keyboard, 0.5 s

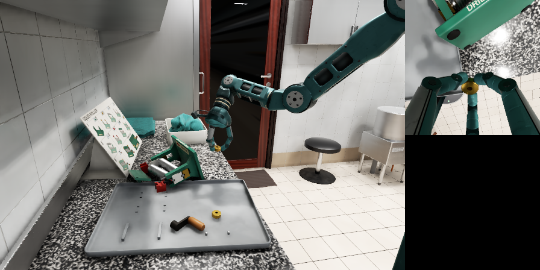R 51 366 907, -9 100 5, 54 1 84, 23, tips 0 -18 153, 10 6 152, -25 15 153. Base. Camera 1358, 0 33 94, 100 -1 0

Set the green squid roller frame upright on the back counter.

> d2 f55 s81 i1 j3 x15
